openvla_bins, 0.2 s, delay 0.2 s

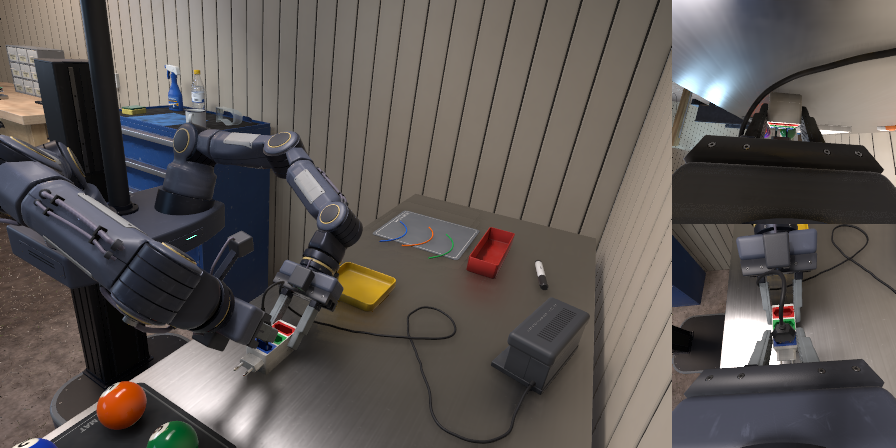R -117 159 621, 32 43 84, 85 26 -46, 34. L -90 188 688, -44 83 -34, 85 27 -45, 41. Camera 473, 8 -92 -39

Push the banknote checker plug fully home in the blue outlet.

128 131 129 128 128 128 0 128 128 128 128 128 128 73
